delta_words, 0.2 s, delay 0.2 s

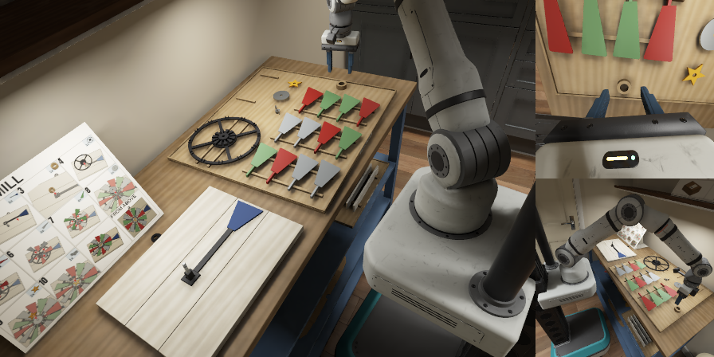R 157 654 1154, -1 100 0, -93 -1 36, 56. Base. Camera 744, -9 70 71, 99 13 0

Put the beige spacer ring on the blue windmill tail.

R right 9 down 39 away 16 tipaway 0 B500500500
